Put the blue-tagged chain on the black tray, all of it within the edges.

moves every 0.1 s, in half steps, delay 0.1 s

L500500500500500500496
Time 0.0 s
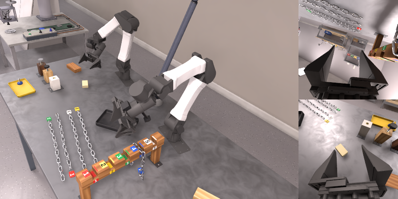C536 R416681578459553426409477534075 L478664427417552479533514407075

L500500500501498498500
L502498501504496498496
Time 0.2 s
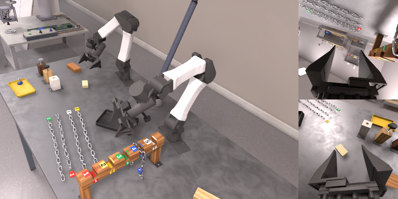C536 R416681578459553426409477534075 L478664427417552479533514407071

L503500502511490491500
L507502504521478483495
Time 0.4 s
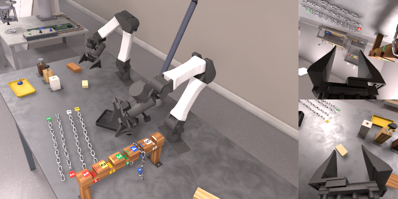C536 R416681578459553426409477534075 L478664427417552479533514407067

L512504508533462472500
L518508512541444460496
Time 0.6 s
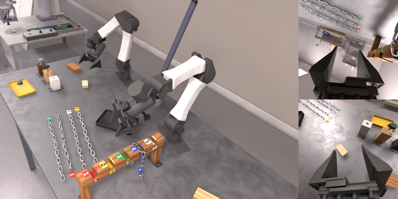C536 R416681578459553426409477534075 L478664427419554479535516408062

L530518513545426448500
L543528512541412439496
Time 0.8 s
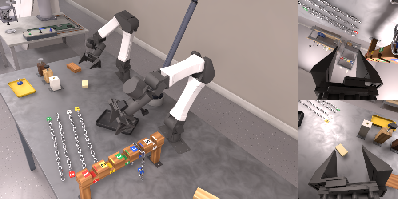C536 R416681578459553426409477534075 L477663428424560477543521412058

L557540509529400435500
L568546507514394432496
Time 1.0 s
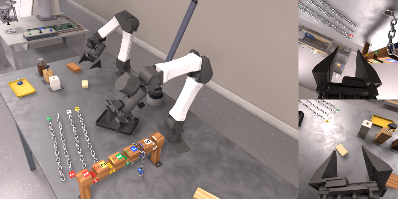C536 R416681578459553426409477534075 L477664429435571473558524422054

L577548504489392437500
L582542497465394445500
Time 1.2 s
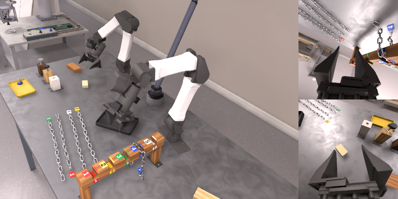C536 R416681578459553426409477534075 L479667431452581467575519437050

L579536490440404457500
L575526481417416473500
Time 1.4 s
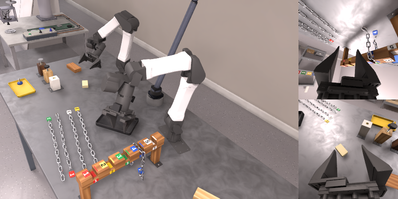C536 R416681578459553426409477534075 L484672433478586454591501458050

L564516473406436490500
L560516468407454503500
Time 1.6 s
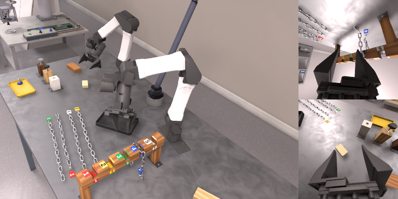C536 R416681578459553426409477534075 L487675435494579439596488475050

L547508466420470509500
L527498467439482512500
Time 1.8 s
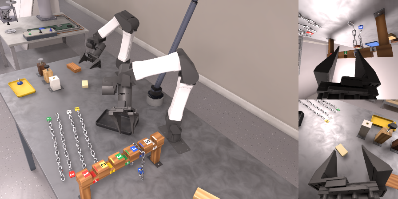C536 R416681578459553426409477534075 L492678434502566425597481487050

L511490473458490513500
hold
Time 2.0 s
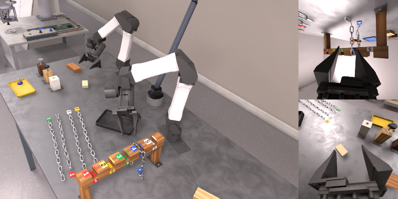C536 R416681578459553426409477534075 L494678433504555417598482493050

hold
hold
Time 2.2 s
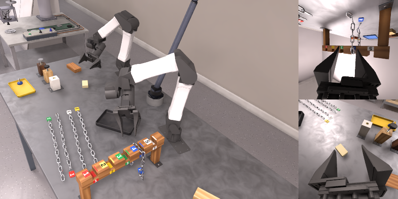C536 R416681578459553426409477534075 L494677432503551414599486496050

L504500493
L507506490492496497500
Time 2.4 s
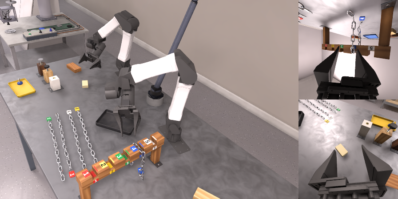C536 R416681578459553426409477534075 L494677431503550413599487496050

L509516482492492497500
L512530467490480501500
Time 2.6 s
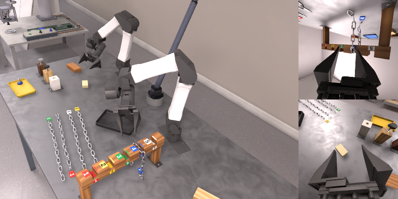C536 R416681578459553426409477534075 L494677431504549413599487497050

L516548451487466501491
L517558435487456506500
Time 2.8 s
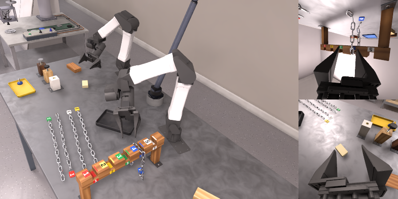C536 R416681578459553426409477534075 L495679429508548413599486501050

L516560426484454509487
L513554430485462512500
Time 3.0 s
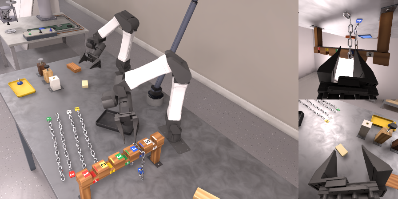C536 R416681578459553426409477534075 L497684425518546413598485512036

L512544438
L506532456491486511500
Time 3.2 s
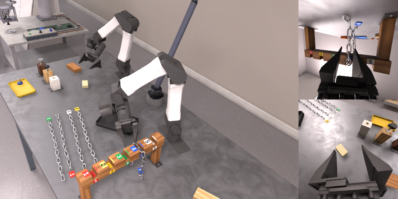C536 R416681578459553426409477534075 L498687421525545414597486521036

L500520471
hold
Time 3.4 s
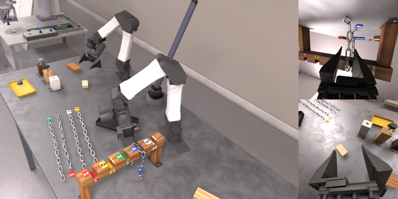C536 R416681578459553426409477534075 L500690417529544415596489527036

L493506488494502501500
hold
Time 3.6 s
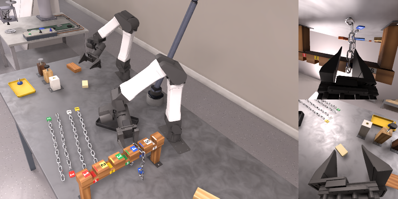C536 R416681578459553426409477534075 L499690416529544415596491528036

L503504492495502497465
hold
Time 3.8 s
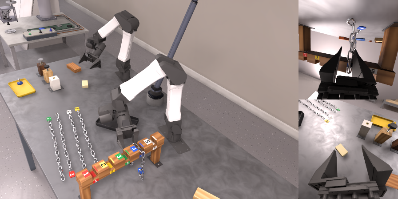C536 R416681578459553426409477534075 L498691416528544415596492527036

hold
hold
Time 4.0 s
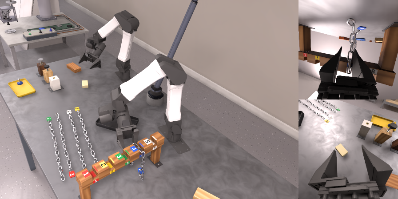C536 R416681578459553426409477534075 L498691416528544415596493527036

hold
hold
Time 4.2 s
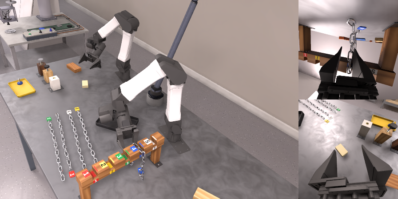C536 R416681578459553426409477534075 L498691416528544414596493527027

hold
hold
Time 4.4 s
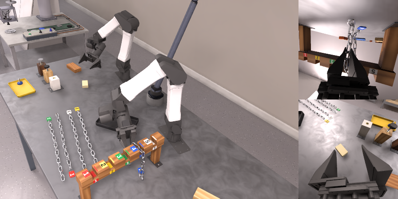C536 R416681578459553426409477534075 L498691416528544414596493527014

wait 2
L501498498498502496500
L498490503498504496500
L489470512498512499500
L483442522498520499500
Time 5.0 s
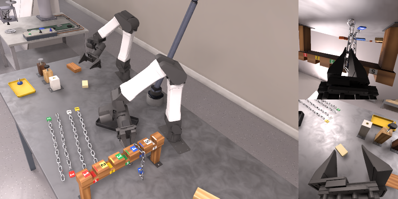C536 R416681578459553426409477534075 L498691416527544414596492527014

L478404522499532502500
L477366516499542504500
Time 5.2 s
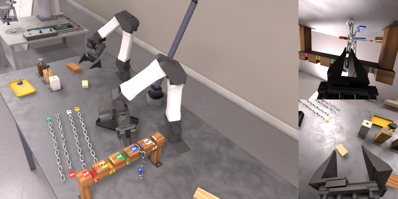C536 R416681578459553426409477534075 L498690417526544414597491524014

L485340504501550506500
L491330496502556501500
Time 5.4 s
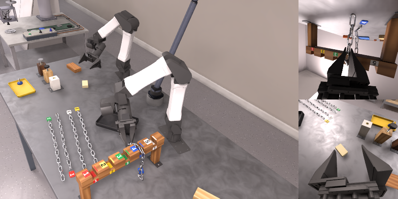C536 R416681578459553426409477534075 L496682419517544412598494516014

L497326491504560498500
L499330487506564492500
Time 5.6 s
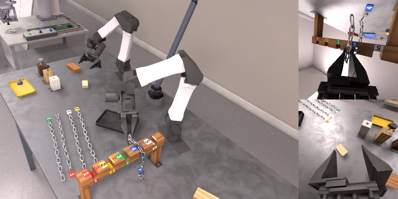C536 R416681578459553426409477534075 L495669419505544410600499505014

L503330481506566492500
L507332478507568493500
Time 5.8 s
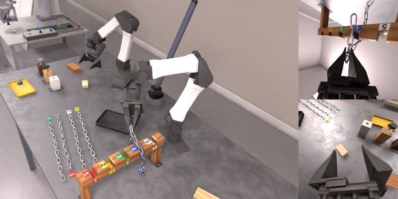C536 R416681578459553426409477534075 L496660418497544410600500496014

L508330477506572494500
L506332480505574496500
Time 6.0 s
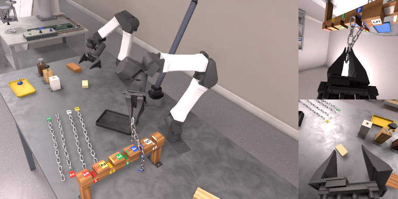C536 R416681578459553426409477534075 L498645415484546413598499482014

L503334488505576496500
L498344499504578493500
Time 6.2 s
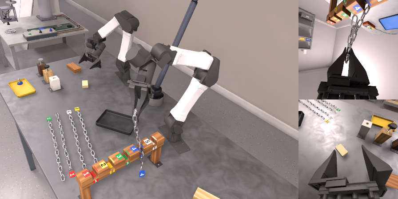C536 R416681578459553426409477534075 L500631411474546415596501471014

L486372517507576490500
L477408538508574488500
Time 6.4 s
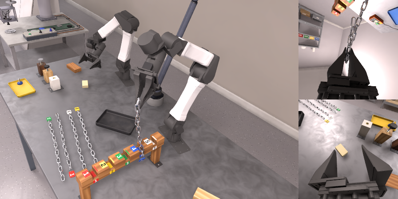C536 R416681578459553426409477534075 L502617409462545419591502459014

L470454566510570485500
L467488589512566486500
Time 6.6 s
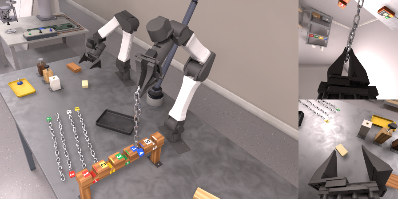C536 R416681578459553426409477534075 L500605408451543424584502446014

L460508610511564488500
L453514627507566490500
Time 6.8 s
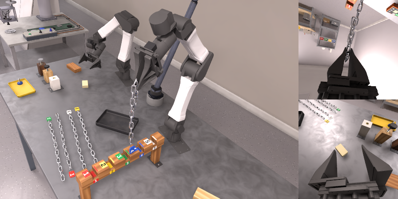C536 R416681578459553426409477534075 L498602411444544430578501437014

L444516645506570492500
L444518662504576493500
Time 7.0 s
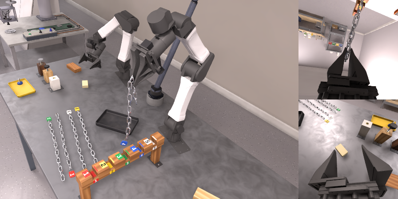C536 R416681578459553426409477534075 L494604420434550444565500424014

L441532682506582487500
L439552692506584480500
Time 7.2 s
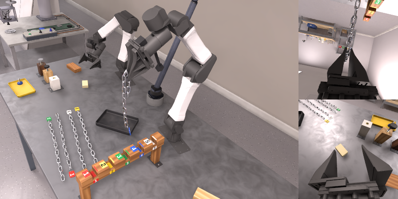C536 R416681578459553426409477534075 L490605429427551454553500415014

L434576692506584470500
L435596676501576462500
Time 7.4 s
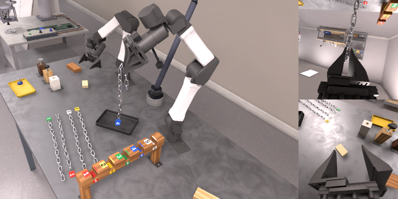C536 R416681578459553426409477534075 L484607447419554478527501404014

L441606653499566458500
L447604633495558461500
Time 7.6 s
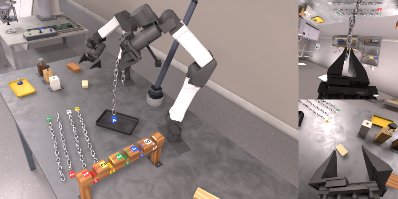C536 R416681578459553426409477534075 L479613462420561497504501400014

L460584610493550467500
L471560589494542477500
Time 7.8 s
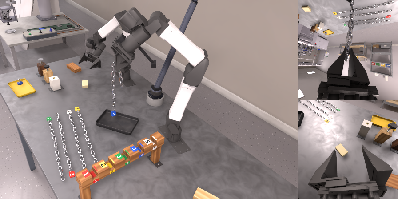C536 R416681578459553426409477534075 L474622473429570508489501401014

L483536565496532485500
L490518547497524493500
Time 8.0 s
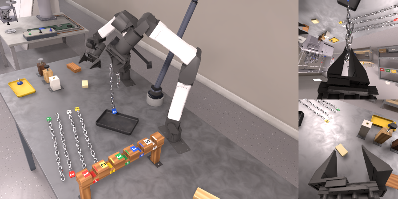C536 R416681578459553426409477534075 L472627479435574514480500402014

L495506528
hold
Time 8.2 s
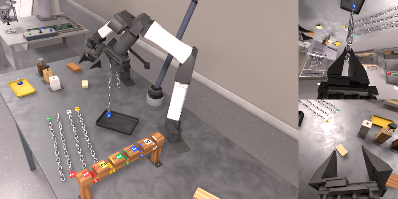C536 R416681578459553426409477534075 L471631485440578518472500404014

hold
hold
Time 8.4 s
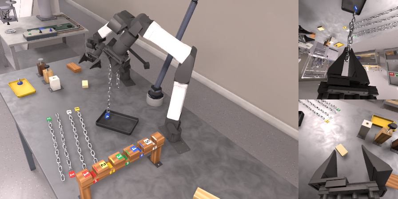C536 R416681578459553426409477534075 L471631486441578519470500405014

hold
L497496508
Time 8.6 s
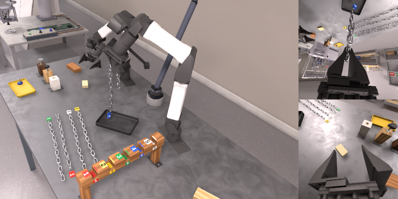C536 R416681578459553426409477534075 L471631486441578519469500405014

L498500506
L500512507502504501500
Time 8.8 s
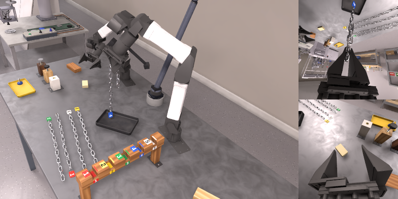C536 R416681578459553426409477534075 L471631486441578519469500405014

L500528507
L500550507502504501500
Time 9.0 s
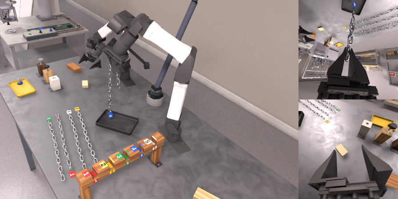C536 R416681578459553426409477534075 L471632486441579519469500405014

L498564506501504503500
L497578508500502500500
